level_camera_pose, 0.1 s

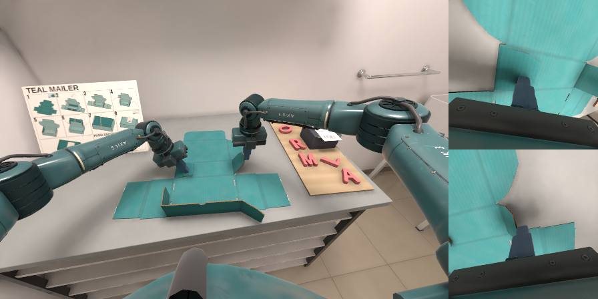R 83 448 476, 0 100 6, 100 -1 8, 0. L -150 499 455, 40 91 8, 91 -40 8, 0. Base. Head -9 41. Camera 1361, 0 66 75, 100 0 0
R521612369500600506600499508000 L462625364540591508591460508000 B500500500 E500500

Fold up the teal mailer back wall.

R512612368492600505599508509000 L463627364540591507591460508000
